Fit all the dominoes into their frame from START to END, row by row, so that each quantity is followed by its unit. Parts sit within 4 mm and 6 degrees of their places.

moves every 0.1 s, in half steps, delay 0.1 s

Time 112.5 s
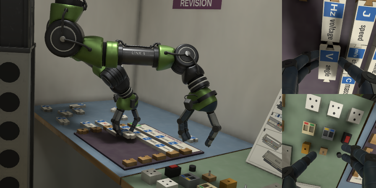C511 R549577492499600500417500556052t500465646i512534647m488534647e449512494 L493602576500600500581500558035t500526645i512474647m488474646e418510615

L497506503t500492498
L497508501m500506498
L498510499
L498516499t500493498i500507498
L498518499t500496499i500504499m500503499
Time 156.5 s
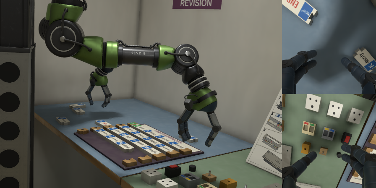C511 R549577493499600500417500556052t500465646i512534647m488534647e449512494 L455595654502600499406503535051t500535646i512466647m488467647e421510585

L391500637503544503500
L389500634505544504500
L396508620505540504500
L412520598503532503500
L436524568503522503500
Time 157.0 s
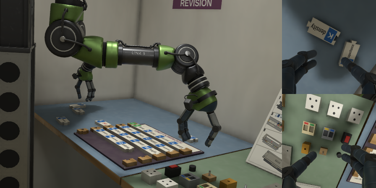C511 R549577493499600500417500556052t500465646i512534647m488534647e449512494 L432595685501600499424502565051t500535646i512466647m488467647e432512594

L463518536
L483508513502506501500
hold
hold
hold
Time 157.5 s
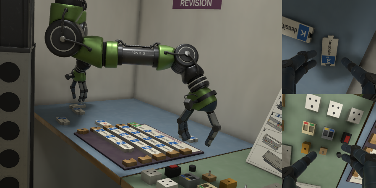C511 R549577493499600500417500556052t500465646i512534647m488534647e449512494 L424599694500600499431500572051t500535646i512466647m488467647e434512601

L498522499t500499500m500501500
L498544499t500495499i500503499m500504499
L498554499t500497500i500503500m500504500
L498548499t500494499i500505499m500505499
L500532500t500498500i500502500m500502500
